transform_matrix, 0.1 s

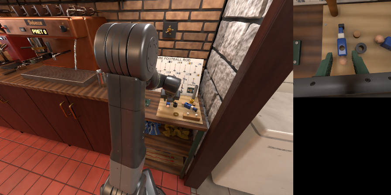R 446 -363 70, 48 -27 -84, -49 -87 0, 41. Base. Camera -86 -29 530, 77 -25 -59, -31 -95 0
matrix: 0.728 -0.490 0.480 0.446 -0.412 -0.872 -0.265 -0.363 0.548 -0.005 -0.836 0.070; gripper: 0.041
base: 0.000 0.000 0.000

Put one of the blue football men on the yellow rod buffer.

matrix: 0.728 -0.489 0.480 0.449 -0.411 -0.872 -0.266 -0.364 0.549 -0.004 -0.836 0.062
